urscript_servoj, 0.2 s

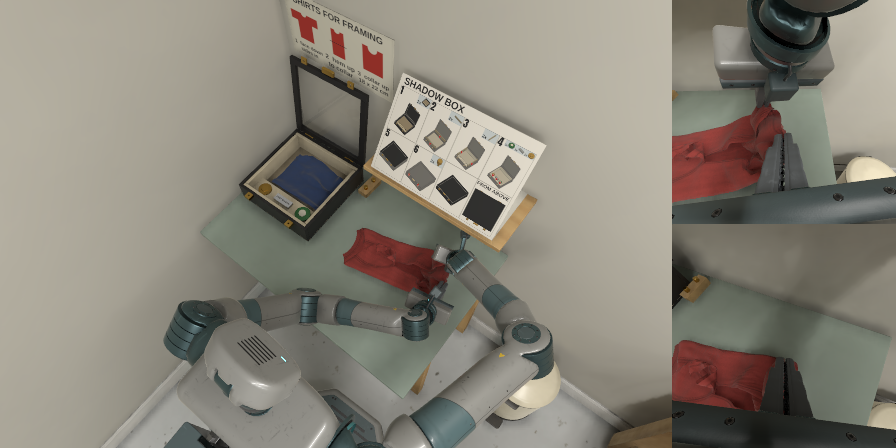R joints 85 21 -118 79 -111 29 -119, 768 -42 97, 42 36 -83, 30 -92 -25, 3. L joints 35 -3 -65 93 -18 -92 70, 651 -96 117, 78 8 -62, 12 -99 3, 3. Torso joints 824. Base. Camera 61 -284 1565, 35 36 -87, 61 -79 -9
servoj([1.4751, 0.3679, -2.0578, 1.3791, -1.9432, 0.5081, -2.0757]) # right
rq_move(249) # right
servoj([0.6126, -0.0446, -1.1336, 1.6220, -0.3194, -1.6079, 1.2253]) # left
rq_move(249) # left
set_torso([0.824])
set_base([0.000, 0.000, 0.0000])

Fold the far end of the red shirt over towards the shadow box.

servoj([1.4508, 0.3899, -2.0680, 1.3400, -1.8652, 0.4507, -2.1854]) # right
rq_move(255) # right
servoj([0.6138, -0.0964, -1.1518, 1.5098, -0.3410, -1.5654, 1.2615]) # left
rq_move(250) # left
set_base([0.000, 0.000, -0.0003])
